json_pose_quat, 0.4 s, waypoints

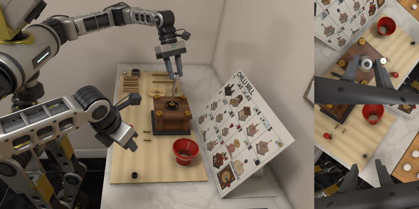R 433 -220 224, 27 38 -88, 82 -58 0, 38. L 553 136 258, 31 -36 -88, -77 -64 0, 33. Camera 531 -693 706, -4 81 -58, 99 9 6
{"right": {"position": [0.433, -0.220, 0.224], "rotation": [0.113, -0.862, -0.445, -0.214], "gripper": 0.038}, "left": {"position": [0.553, 0.136, 0.258], "rotation": [0.101, 0.879, -0.411, 0.221], "gripper": 0.033}}

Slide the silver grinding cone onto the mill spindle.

{"left": {"position": [0.552, 0.137, 0.231], "gripper": 0.000}}
